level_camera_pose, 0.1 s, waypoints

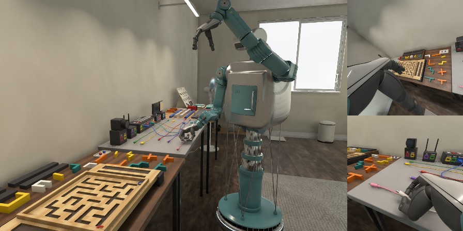R 78 422 1397, -16 78 -61, -97 0 26, 0, tips 18 40 105, 18 60 107, 6 44 64. L 149 -131 1149, 0 100 0, 83 0 56, 96, tips 15 12 123, 21 -106 124, 4 -106 125. Base. Camera 436, 0 18 98, 100 0 0
R520606599484578439403500526000t500500500i500500500m500500500 L537467537500600500583500556096t500500500i500500500m500500500 B500500500

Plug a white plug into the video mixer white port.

R520602599483578439404499527000t503517488i504482489m500501499
